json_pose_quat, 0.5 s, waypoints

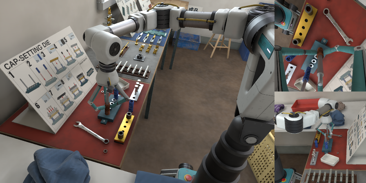R 536 16 38, 0 0 -100, 100 -2 0, 24, tips 0 -18 168, 16 9 168, -16 9 167. Base. Camera 313 574 597, 15 -79 -60, -96 -25 9
{"arm": {"position": [0.536, 0.016, 0.038], "rotation": [0.000, -0.714, -0.701, -0.002], "gripper": 0.024, "thumb": [0.000, -0.018, 0.168], "index": [0.016, 0.009, 0.168], "middle": [-0.016, 0.009, 0.167]}, "base": [0.000, 0.000, 0.000]}

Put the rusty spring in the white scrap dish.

{"arm": {"position": [0.536, 0.016, 0.039], "gripper": 0.003, "thumb": [0.000, -0.011, 0.165], "index": [0.008, 0.005, 0.165], "middle": [-0.009, 0.005, 0.165]}, "base": [0.000, 0.000, 0.001]}
